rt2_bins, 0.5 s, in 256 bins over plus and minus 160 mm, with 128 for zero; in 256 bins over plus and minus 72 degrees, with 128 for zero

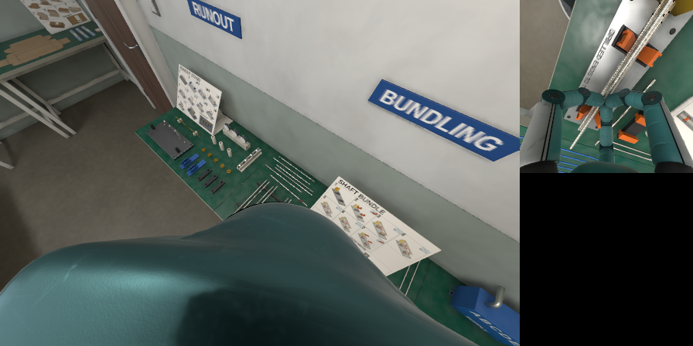R 53 -357 843, 0 0 -100, 90 -45 0, 3, tips 0 -13 136, 7 4 137, -7 4 137. Base. Camera 93 17 1714, 46 13 -88, 27 -96 0

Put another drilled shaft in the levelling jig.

0 128 129 120 128 128 128 255 128 128 128 128 128 128 128 128 128 128 128 128
